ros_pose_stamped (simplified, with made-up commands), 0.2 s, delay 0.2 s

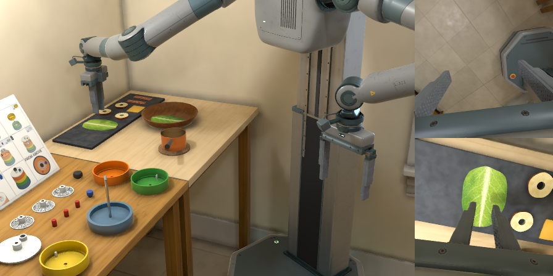R 456 -695 85, 0 0 -100, -85 -53 0, 30. L 266 405 153, 0 0 -100, 0 -100 0, 128. Base. Camera 1279 1197 877, -53 -74 -42, -80 59 -3
right_pose: {position: {x: 0.4560, y: -0.6947, z: 0.0850}, orientation: {x: 0.875, y: -0.483, z: 0.000, w: 0.000}}
right_gripper: {position: 0.0300}
left_pose: {position: {x: 0.2660, y: 0.4047, z: 0.1527}, orientation: {x: 1.000, y: 0.000, z: 0.000, w: 0.000}}
left_gripper: {position: 0.1280}
base: {forward: 0.0000, left: 0.0000, turn_left: 0.000}

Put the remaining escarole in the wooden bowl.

right_pose: {position: {x: 0.4566, y: -0.6938, z: 0.0595}, orientation: {x: 0.878, y: -0.480, z: 0.002, w: 0.001}}
left_pose: {position: {x: 0.2660, y: 0.4048, z: 0.1527}, orientation: {x: 1.000, y: 0.000, z: 0.000, w: 0.001}}
